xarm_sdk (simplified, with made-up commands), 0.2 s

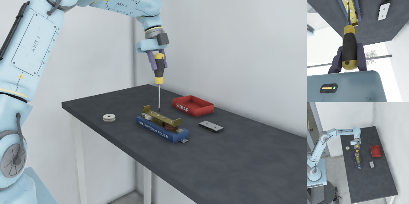R 603 94 227, 0 -42 -91, 100 -2 1, 32. Base. Camera 9 -577 412, 60 73 -33, 77 -63 1
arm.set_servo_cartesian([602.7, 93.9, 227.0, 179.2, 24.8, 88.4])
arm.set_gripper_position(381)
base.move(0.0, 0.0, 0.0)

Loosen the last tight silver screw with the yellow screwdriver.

arm.set_servo_cartesian([603.1, 91.0, 227.1, 179.6, 24.5, 83.6])
arm.set_gripper_position(0)
base.move(-0.2, 0.0, 0.0)
